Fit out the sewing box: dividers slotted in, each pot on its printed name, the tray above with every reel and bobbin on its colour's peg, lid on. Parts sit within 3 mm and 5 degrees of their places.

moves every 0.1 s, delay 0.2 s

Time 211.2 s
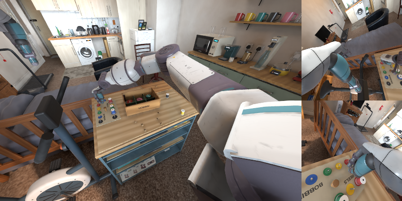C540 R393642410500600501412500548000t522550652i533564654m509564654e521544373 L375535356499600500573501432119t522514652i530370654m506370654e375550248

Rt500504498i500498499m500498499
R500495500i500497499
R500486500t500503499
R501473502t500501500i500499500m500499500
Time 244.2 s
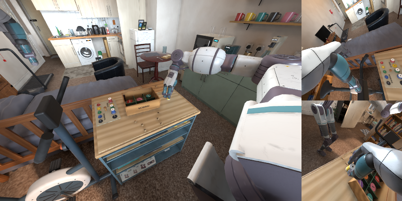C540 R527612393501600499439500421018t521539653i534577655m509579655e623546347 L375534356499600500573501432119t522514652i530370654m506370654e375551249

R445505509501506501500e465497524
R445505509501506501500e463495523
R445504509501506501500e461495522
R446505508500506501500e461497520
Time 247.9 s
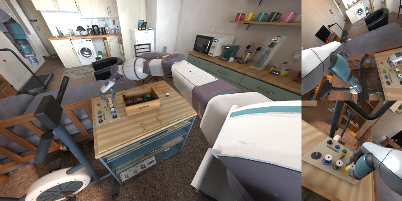C540 R411639412500600501409500458018t522539653i534577655m509578654e527554374 L375534356499600500573501432119t522514652i530370654m506370654e375551249

R500506500
R500506500
R500506500t500509497
R500506500
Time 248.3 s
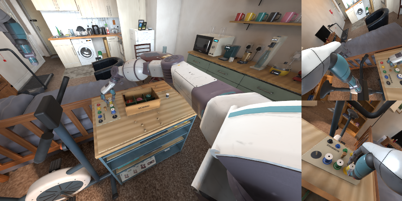C540 R411641412500600501409500458018t522539653i534577655m509578654e527555374 L375534356499600500573501432119t522514652i530370654m506370654e375551249

R501506500
R501506500
R500505500
R500504500
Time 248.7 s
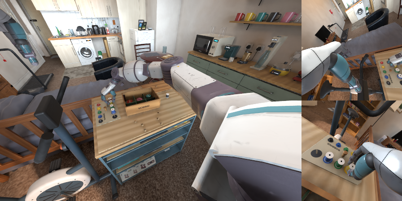C540 R411644412500600501409500458018t522539653i534577655m509578654e527557374 L375534356499600500573501432119t522514652i530370654m506370654e375551249

hold
hold
hold
Rt500505499i499498499m500498499
Rt500499500i500499500m500499500
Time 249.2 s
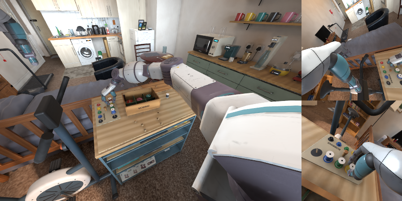C540 R411645412500600501409500458018t522539653i534577655m509578654e527558373 L375534356499600500573501432119t522514652i530370654m506370654e375551249

Ri500501500m500501500
hold
Rt500499500i500501500m500501500
Ri500502500m500502500
Rt500496500i500505500m500505500
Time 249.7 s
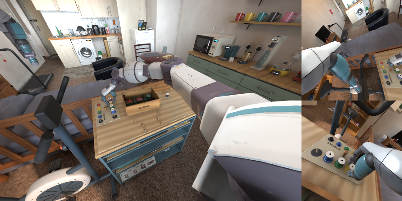C540 R411645412500600501409500458022t522537653i534578655m509580654e527558373 L375534356499600500573501432119t522514652i530370654m506370654e375551249

hold
Rm500502500
hold
Rt500499500
hold
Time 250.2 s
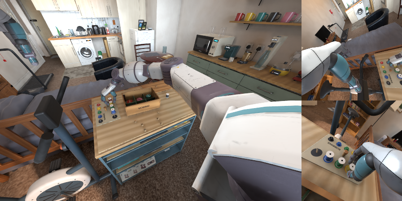C540 R411645412500600501409500458030t522533653i534583655m509584654e527558373 L375534356499600500573501432119t522514652i530370654m506370654e375551249

Ri499500500
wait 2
R500490500e502492501
R500478500e504485502
R502462501e508479503
R507455501e513476503
R520457505e523478504
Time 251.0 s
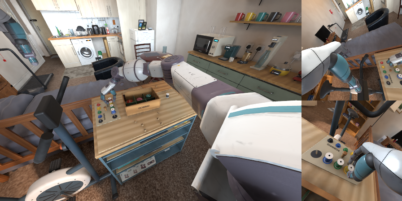C540 R411640412500600501409500458030t521533653i533583655m509584654e528555374 L375534356499600500573501432119t522514652i530370654m506370654e375550248

R535468509t500499500i500501500m500501500e533484504
R546483512e542492502
R551494514e544496500
R553500514e541498499
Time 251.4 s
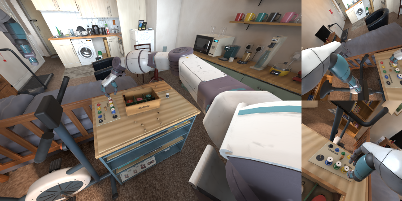C540 R420624414500600501409501458031t521533653i533583655m509584654e538546376 L375535356499600500573501432119t522514652i530370654m506370654e375551249

R553500514
R552499514
R553500513
R552500513e534499495
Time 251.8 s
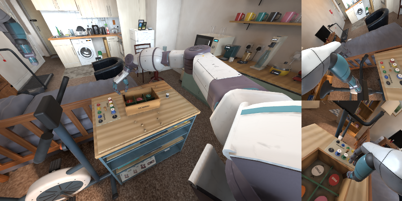C540 R442622420499600501409500458032t521532653i533584655m509584654e556545375 L375534356499600500573501432119t522514652i530370654m506370654e375550249

R553500514e534498493
R552499514e531499493
R553499514e530500492
R552499514e529502491
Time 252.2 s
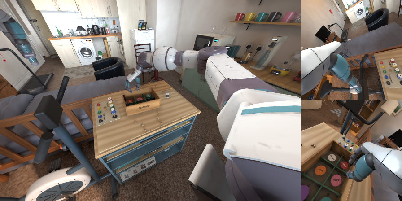C540 R465622426499600501409500458032t521532653i533584655m509584654e573545372 L375534356499600500573501432119t522514652i530370654m506370654e375550249

R553500513e528502491
R553501513499500499500e525500491
R552500514e522499491
R552499514
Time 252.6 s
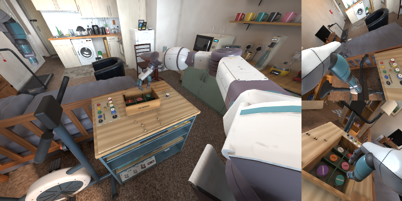C540 R487621432499600501409500458032t521532653i533584655m509584654e586545368 L375534356499600500573501432119t522514652i530370654m506370654e375551249

R552500513
R553500513
R552500514
R551505514
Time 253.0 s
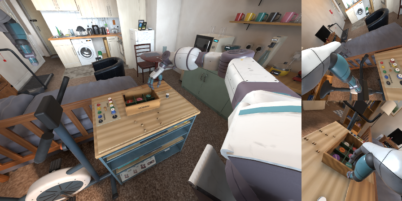C540 R510622438499600500409500458032t521532653i533584655m509584654e596546364 L375535356499600500573501432119t522514652i530370654m506370654e375551249

R548513512
R536524510
R524533507e495504503
R511529503e493503505
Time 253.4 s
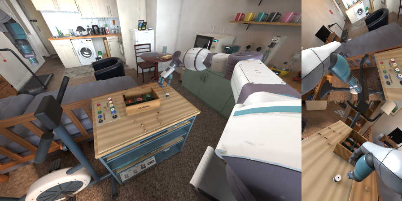C540 R532624443499600500409499458032t521532653i533584655m509584654e602548361 L375535356499600500573501432119t522514652i530370654m506370654e375551249

R503517502500500499500e494503504
R500509499
R500504499
hold
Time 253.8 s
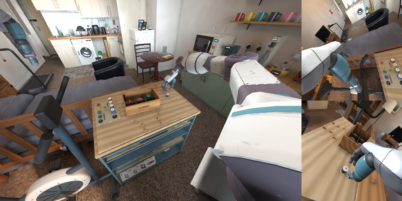C540 R539635445500600499409499458032t521532653i533584655m509584654e600549362 L375534356499600500573501432119t522514652i530370654m506370654e375550248

hold
hold
hold
hold
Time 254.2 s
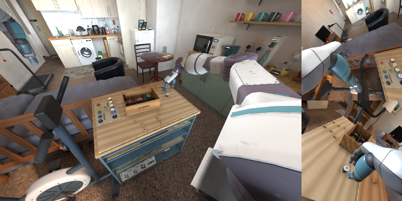C540 R539636445500600500409500458032t521532653i533584655m509584654e599549362 L375534356499600500573501432119t522514652i530370654m506370654e375550249

hold
R500506497
R500513495
R500519495
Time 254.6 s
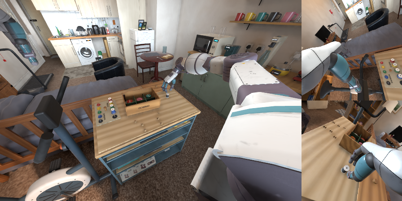C540 R539636445500600500409500458032t521532653i533584655m509584654e600549362 L375534356499600500573501432119t522514652i530370654m506370654e375550249

R499519496t500501500i500498500m500498500
R499517497t500505500i500495500m500495500
R500512499i500495500
R500506500i500495500m500495500
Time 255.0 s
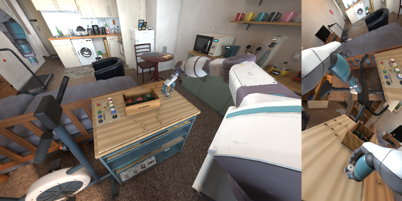C540 R538644443500600499409500458031t521532653i533583655m509584654e600551362 L375534356499600500573501432119t522514652i530370654m506370654e375550249

R500502500t500503500i500495500m500495500
Rt500499500i500495500m500495500
R500500500t500502499i500499499m500499499
Rt501506499i500499499m500499499
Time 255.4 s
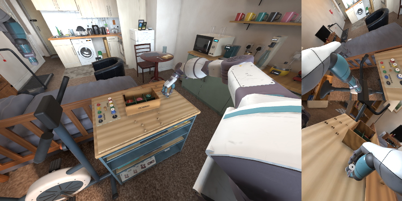C540 R538646443500600499409500458022t521536653i534578655m509578655e599552362 L375534356499600500573501432119t522514652i530370654m506370654e375550249

Rt501511498i499498499m500498499
R500499500t501510498m499497499
R500490500i499495499m499495498
R500479500i500494499
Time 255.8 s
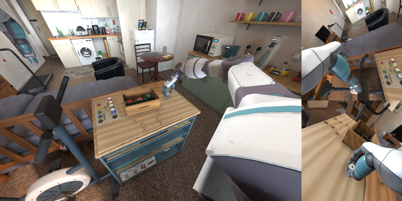C540 R538646443500600499409500458021t522537653i534578655m509578655e599552362 L375534356499600500573501432119t522514652i530370654m506370654e375550249

R500464500t500508498
R500453499
R499446499
R498447498e509487496
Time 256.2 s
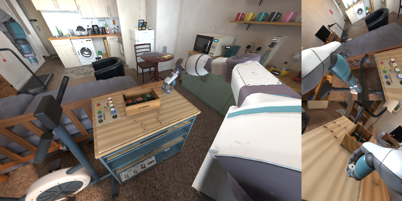C540 R538635443500600500409500458020t521537653i534577655m509577654e602550361 L375534356499600500573501432119t522514652i530370654m506370654e375550249

R487453493
R474462486
R463481479
R456496475
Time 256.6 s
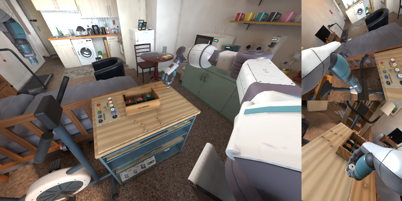C540 R534613440500600500409500458019t521538653i534577655m509577654e606545358 L375534356499600500573501432119t522514652i530370654m506370654e375550249

R453503473
R453505473t502509498i498495498
R453506473e492497505
R453506472
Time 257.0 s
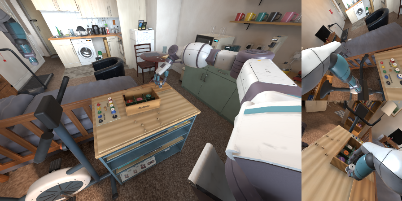C540 R516611430501600500409501458019t521538653i534577655m509577654e607545358 L375534356499600500573501432119t522514652i530370654m506370654e375550249

R453505472
R453506472
R453506473
R453506473e482498509
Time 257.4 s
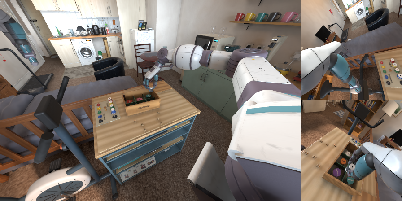C540 R496614418501600500409501458019t521538653i533577654m508577654e602544361 L375534356499600500573501432119t522514652i530370654m506370654e375550249

R454506473e479496510
R453505472
R453505472
R453506473
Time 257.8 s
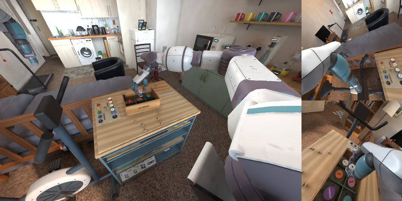C540 R476616406501600500409501458019t521538653i533577654m508577654e594544365 L375534356499600500573501432119t522514652i530370654m506370654e375551249

R453505473e472498510
R453506473e469496510
R453505472e466497510
R454506472e465499509
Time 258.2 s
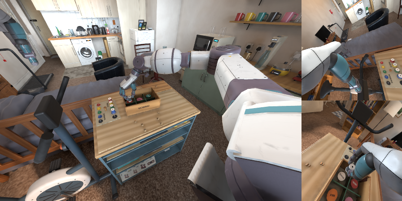C540 R455618394501600500409501458019t521538653i533577654m508577654e582543369 L375534356499600500573501432119t522514652i530370654m506370654e375550249

R456511474e464501508
R459518476e466504506
R469529482e469509505
R479535489
